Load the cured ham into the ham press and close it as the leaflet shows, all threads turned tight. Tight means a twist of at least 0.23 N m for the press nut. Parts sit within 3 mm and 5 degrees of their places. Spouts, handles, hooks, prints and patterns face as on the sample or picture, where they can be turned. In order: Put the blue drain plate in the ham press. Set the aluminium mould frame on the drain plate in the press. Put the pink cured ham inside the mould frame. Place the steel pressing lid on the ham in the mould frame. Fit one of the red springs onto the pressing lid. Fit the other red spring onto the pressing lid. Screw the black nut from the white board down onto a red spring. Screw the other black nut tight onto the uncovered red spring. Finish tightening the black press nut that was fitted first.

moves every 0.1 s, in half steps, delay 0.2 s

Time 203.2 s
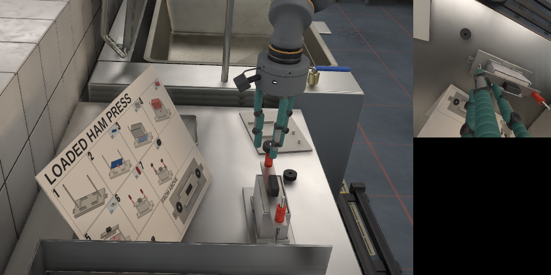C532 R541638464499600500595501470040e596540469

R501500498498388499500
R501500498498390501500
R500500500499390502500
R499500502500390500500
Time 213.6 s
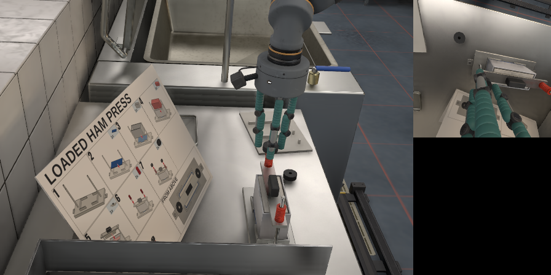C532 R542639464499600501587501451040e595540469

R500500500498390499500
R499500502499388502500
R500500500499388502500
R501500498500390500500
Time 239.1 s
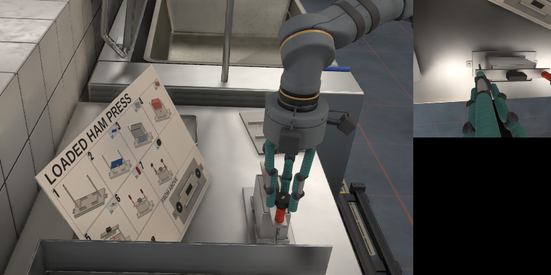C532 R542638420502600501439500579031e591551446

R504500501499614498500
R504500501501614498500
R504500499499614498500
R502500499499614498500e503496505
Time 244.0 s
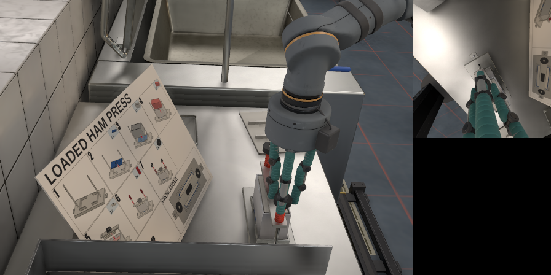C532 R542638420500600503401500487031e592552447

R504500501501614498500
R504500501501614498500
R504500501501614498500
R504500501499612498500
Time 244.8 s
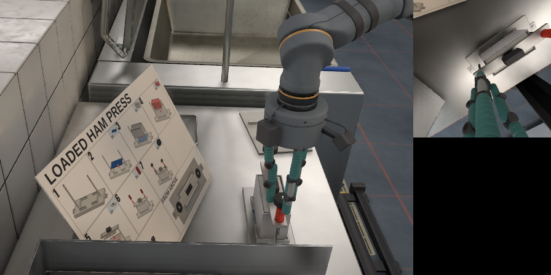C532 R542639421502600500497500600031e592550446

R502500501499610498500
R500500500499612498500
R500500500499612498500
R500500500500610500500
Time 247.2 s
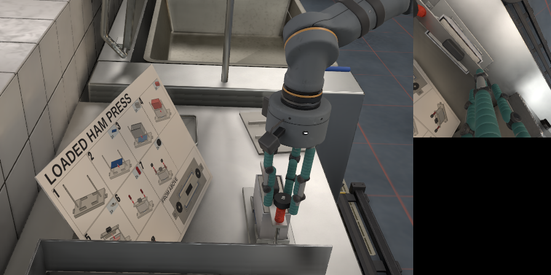C532 R542639421500600497598501517040e594548445

R502500501500390500500
R500500500500390500500
R500500500498390499500
R500500500498390499500
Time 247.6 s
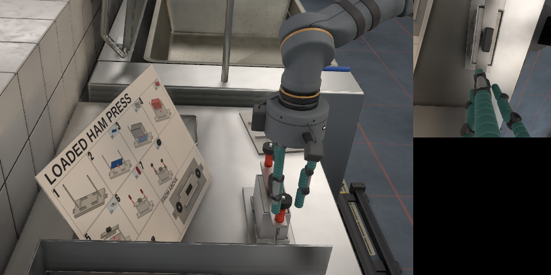C532 R542639421502600499553500585040e592550446

R500500500500388500500
R500502500500388500500
R500502500500390500500
R500500500499390502500
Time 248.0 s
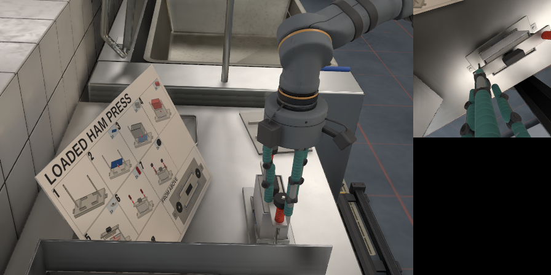C532 R542638421503600500473501596040e591551446

R500498500499390502500
R500498500500390500500
R500500500500390500500
R500502500500388500488
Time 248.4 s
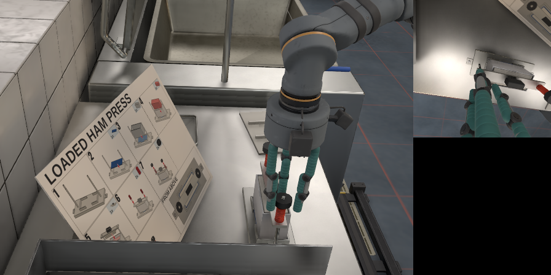C532 R542639421501600502410500544040e591552446

R500500500500388500500
R500500500500406500500
R500500500500482500500
R501500498500564500500
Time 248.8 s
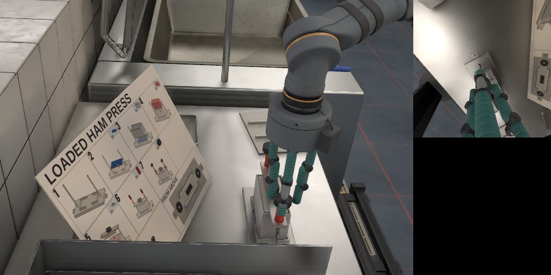C532 R542639421500600503407501463035e592552447

R502500501500604500500
R502500499500612500496
R502500499501612498500
R502500499501612498500
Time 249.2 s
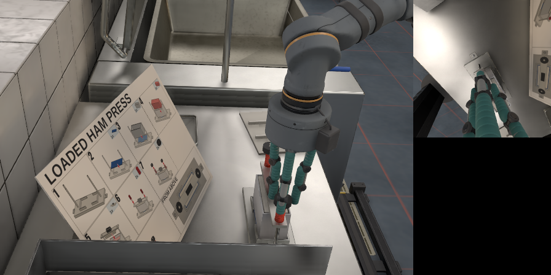C532 R542639421500600503401500488031e592551447

R502500499501612498500
R502500499501610498500e499502504
R502500499500610500500
R502500499498610499500
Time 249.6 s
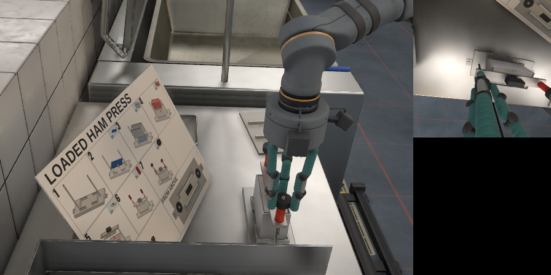C532 R542639421502600502425500566031e591552446

R502500499499612498500
R501500498499612498500
R501500498501610498500
R501500498501610498500
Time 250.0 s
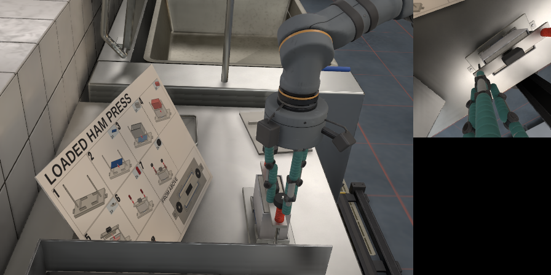C532 R542639421503600500498500600031e591551446

R501500498498610499500
R501500498498610499500
R501500498501612498500
R501500498501612498500
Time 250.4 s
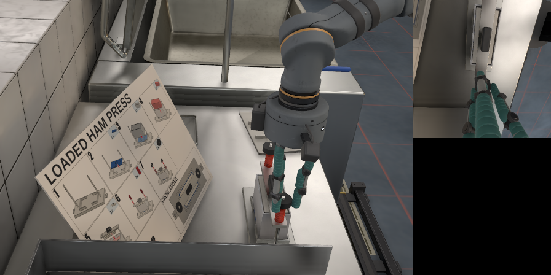C532 R542639421501600498573501569031e592549446

R501500498498610499500
R500500500498610499500
R500500500501612498500
R500500500501612498500
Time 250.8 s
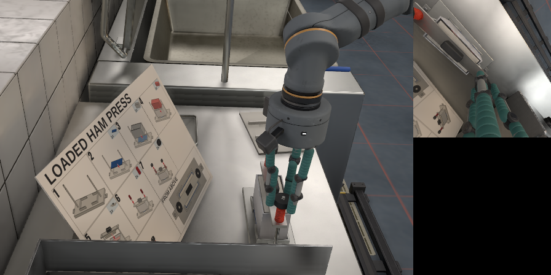C532 R542639420499600497600501492031e594547445

R500500500498610499500
R500500500500602500500
R500500500500564500500
R500500500500524500500
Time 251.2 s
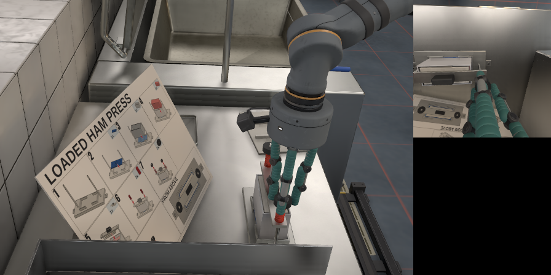C532 R542639420497600499561501421031e596547442

hold
hold
R500500500500452500510
R500500500500406500509
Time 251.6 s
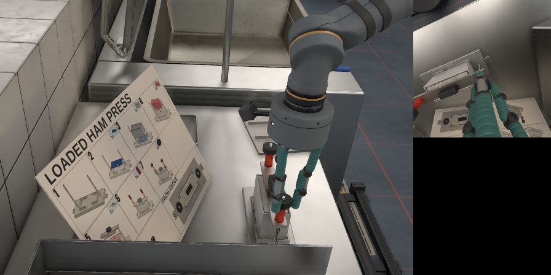C532 R542639420497600500535501406031e596547441

R500500500500390500500
R500500500500390500500
R501500498500390500500
R500500500498390499500
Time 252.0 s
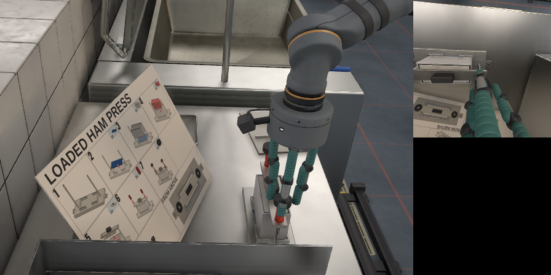C532 R542639420498600499579501439040e595547443

R500502500498388499500
R499502502499388502500
R502500501499390502500
R502498501500390500500
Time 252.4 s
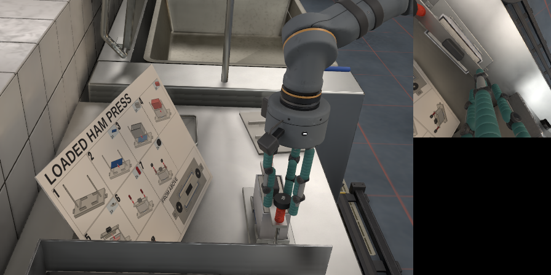C532 R542639420500600497598500518040e593548445

R500500500500390500500
R500502500500390500500
R500500500500388500500
R500500500500388500500
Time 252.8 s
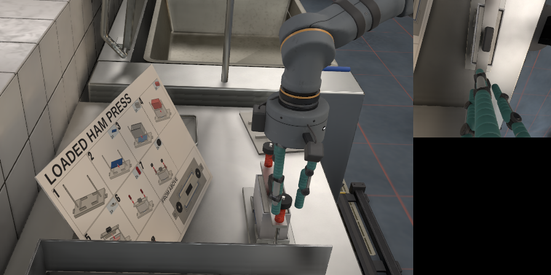C532 R542639420502600498553501585040e592550446

R500500500500390500500
R499500502500390500500
R500500500500390500500
R500500500500390500500
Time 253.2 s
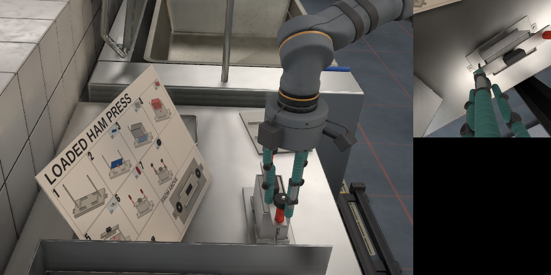C532 R542639420503600500473500596040e591551446

R500500500500390500500
R500500500500388500500
R500500500500388500500
R499500502500390500488
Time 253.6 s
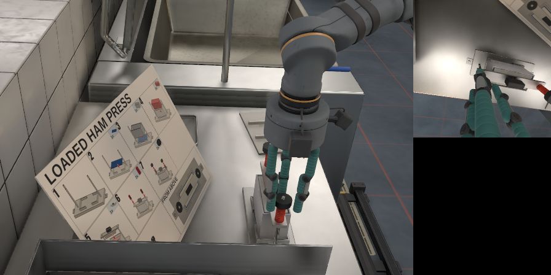C532 R542639420502600502410501545040e591552446

R500500500500390500500
R500500500500406500500
R500500500500482500500
R500500500500564500500
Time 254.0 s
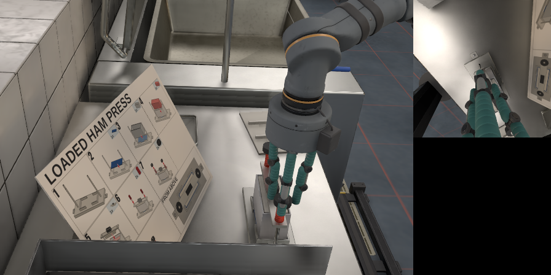C532 R542639421500600503407501463032e592552447

R500500500500604500500
R500500500500612500496
R500500500498612499500
R502500501500610500500e496504505
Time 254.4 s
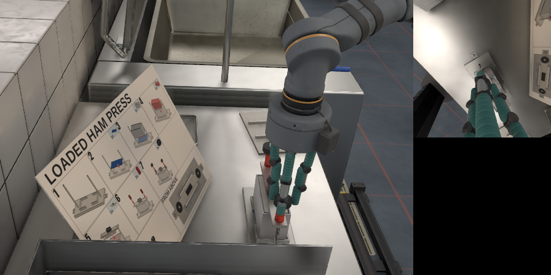C532 R542639421500600503401501488031e592552446

R502500501500610500500
R502500501498612499500
R502500501501612498500
R502500501501610498500
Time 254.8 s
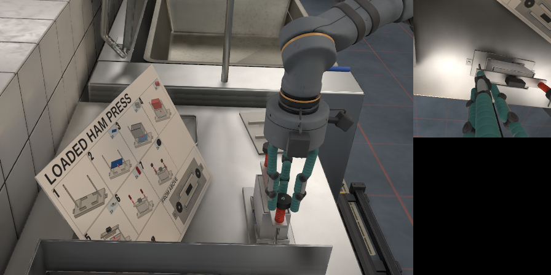C532 R542639420502600502424500566031e591552447

R502500501499610498500
R502500501499612498500
R502500501501612498500
R502500501501610498500
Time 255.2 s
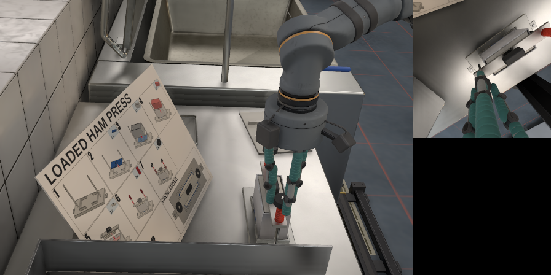C532 R542639420502600500498501600031e591551447

R502500499499610498500
R502500499499610498500
R502500499499612498500
R502500499499612498500
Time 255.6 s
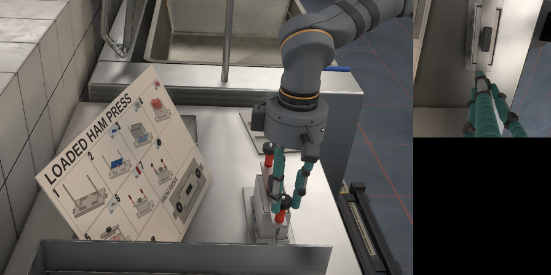C532 R542639420501600498573501569031e592549447

R502500499501610498500
R501500498501610498500
R501500498498610499500
R501500498498610499500
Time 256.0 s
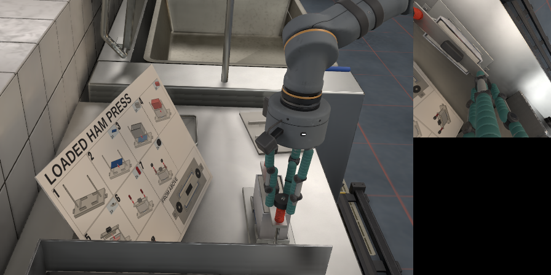C532 R542639420499600498600501492031e594548445

R501500498500612500500
R501500498500604500500
R501500498498564499500
R501500498500522500500
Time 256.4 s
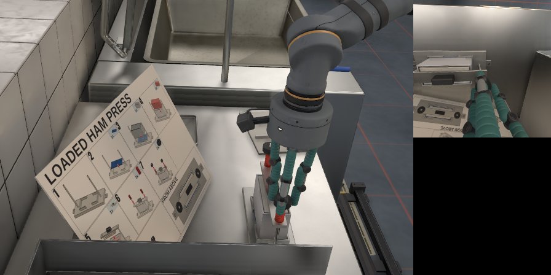C532 R542639421497600499561501421031e595547443

hold
hold
R501500498500454500510
R501500498500408500509
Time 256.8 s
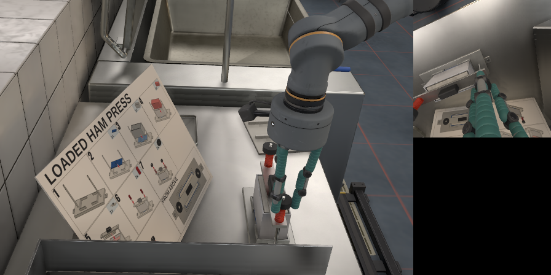C532 R542639421497600500536501407031e596547442

R501500498500388500500
R500500500500388500500
R500500500500388500500
R500500500500390500500
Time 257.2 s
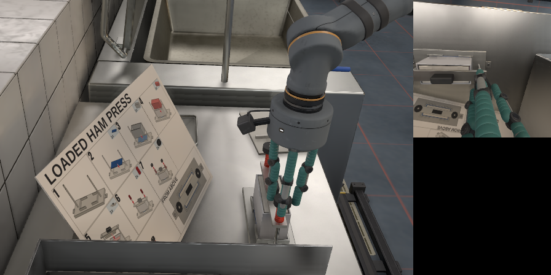C532 R542639420498600499579501439040e595547443

R500500500498390499500
R500500500498390499500
R499500502499390502500
R500500500499388502500
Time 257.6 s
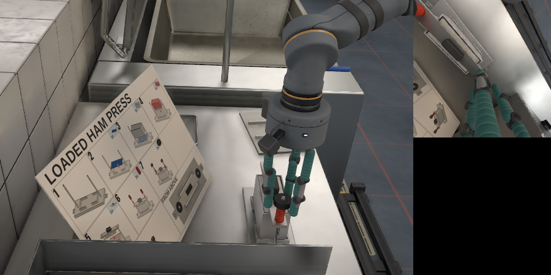C532 R542639420500600498598500518040e593548445

R502500501500388500500
R500502500500390500500
R500500500500390500500
R499500502500390500500
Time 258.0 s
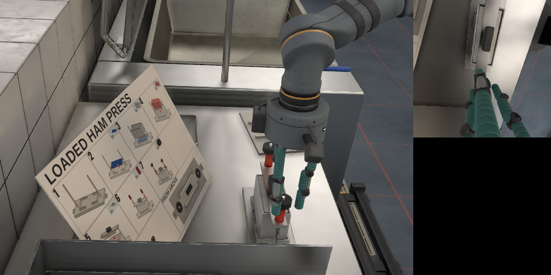C532 R542639420502600498553501585040e592550446

R502500501500390500500
R500500500500388500500
R499500502500388500500
R500500500500390500500
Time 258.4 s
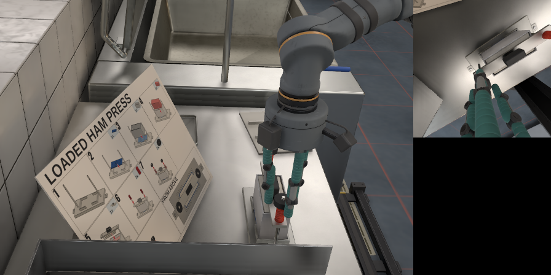C532 R542639420503600500473500596040e591551446

R500500500500390500500
R500500500500390500500
R500500500500390500500
R500500500500390500488
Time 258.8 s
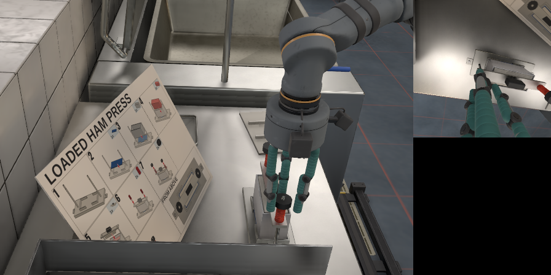C532 R542639420502600502410501544040e591552446

R499500502500390500500
R500500500500404500500
R500500500500482500500
R500500500500564500500
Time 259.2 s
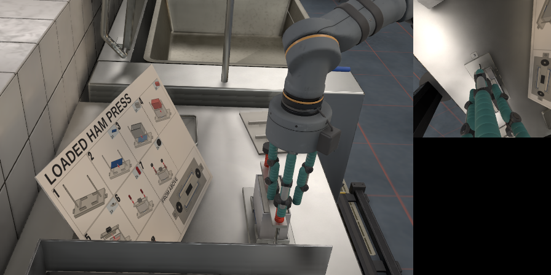C532 R542639421500600503407501464036e592552447

R500500500500604500500
R500500500500612500496
R500500500500612500500
R500500500500610500500
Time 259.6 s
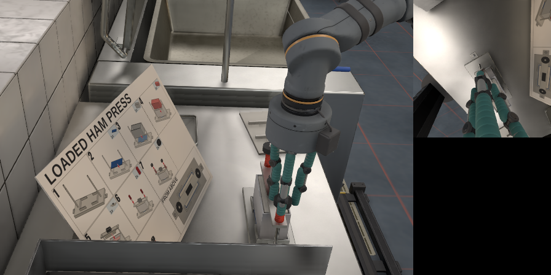C532 R542639421500600503401501488031e592552447

R500500500500610500500
R502500501500612500500
R502500501500612500500e498502508
R502500501499610498500
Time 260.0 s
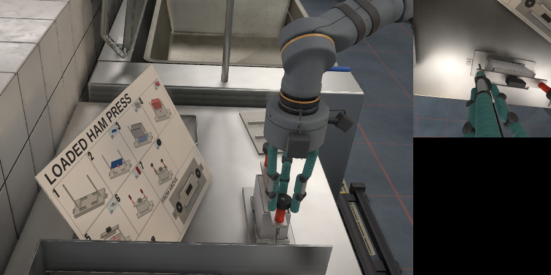C532 R542639420502600502425500566031e591552446

R502500501498610499500
R502500501501610498500
R502500501501612498500
R502500501501612498500
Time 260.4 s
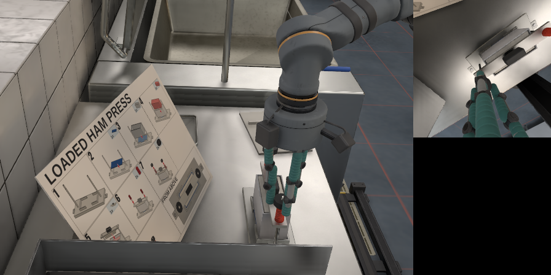C532 R542639420502600499498501600031e591552447

R502500499501610498500
R502500499501610498500
R502500499499612498500
R502500499499612498500
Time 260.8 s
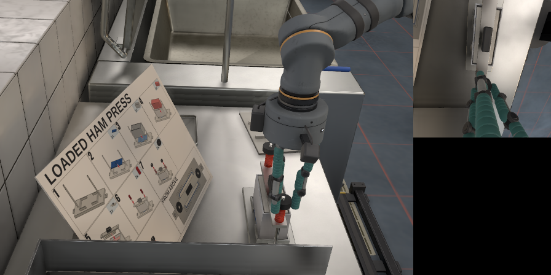C532 R542639420501600498573501569031e592550447

R502500499499610498500
R502500499499610498500
R502500499499610498500
R501502498499612498500
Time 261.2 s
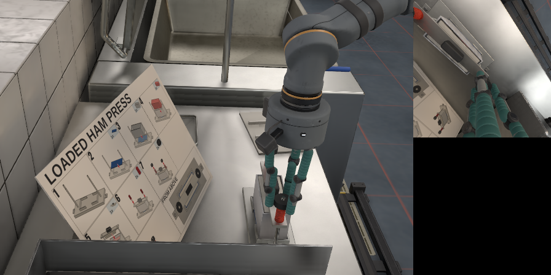C532 R542639421499600498600501492031e594548446

R501502498498612499500
R501500498500602500500
R501500498500564500500
R501500498500524500500
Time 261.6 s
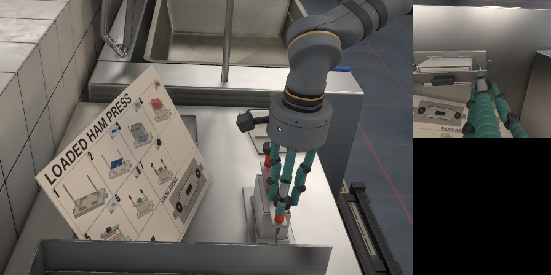C532 R542639421497600499561501421031e595547443

hold
hold
R501500498500452500510
R501500498500408500509
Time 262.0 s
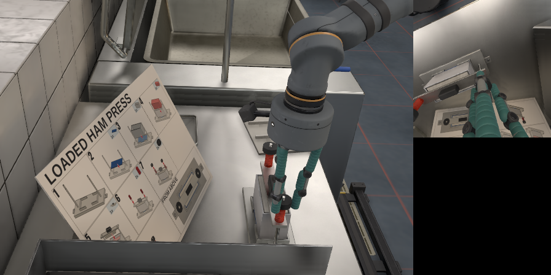C532 R542639421497600500535501406031e596547442

R501500498500390500500
R498500499500390500500
R498500499500390500500
R500502500500390500500
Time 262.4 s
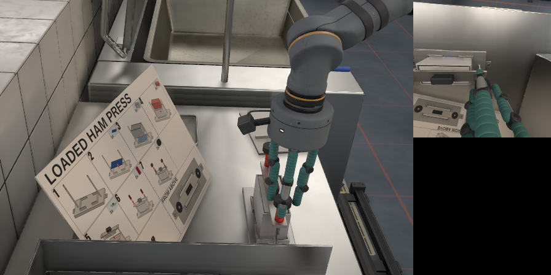C532 R542639420498600499579501438040e595547444

R502502501498392499500
R500500500498392499500
R500498500499390502500
R500500500499390502500
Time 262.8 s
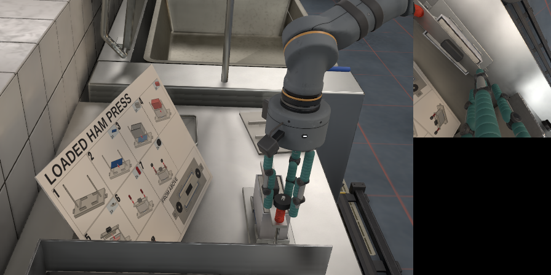C532 R542640420500600497599500516040e593548446

R502500501500390500500
R500500500500392500500
R499500502500392500500
R500500500500390500500
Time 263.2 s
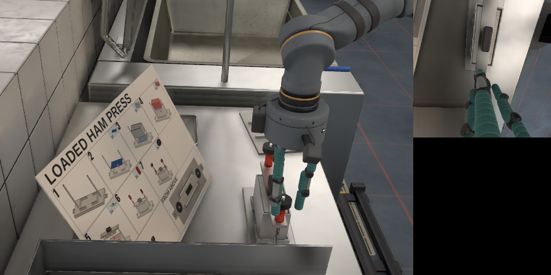C532 R542640420502600498555501583040e592550447

R500500500500390500500
R500500500500392500460
R500500500500392500500
R500502500500398500500
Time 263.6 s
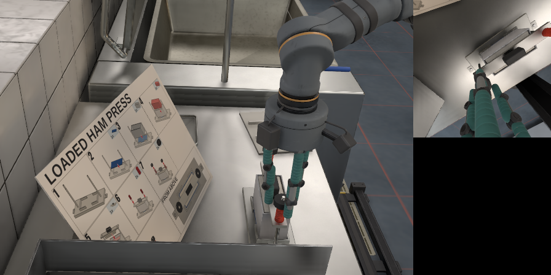C532 R542639420503600500476500597040e591552447

R502500501500436500500
R502500501500476500500
hold
hold
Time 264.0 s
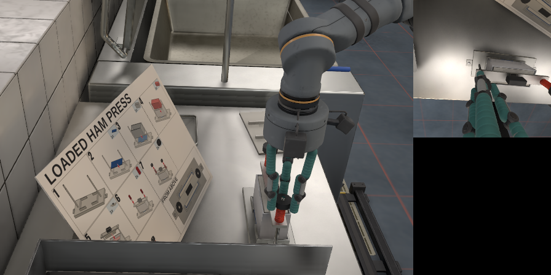C532 R542639421502600502421500561031e591552447

R502500501500544500500
R502502499501588498500
R502502499501604498500
R502502499500604500500
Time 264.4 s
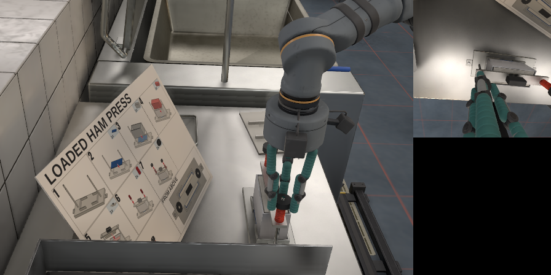C532 R542639421502600502427500568030e591552447

R502502499499604498500
R502502499499602498500
R502502499499602498500
R502502499499604498500
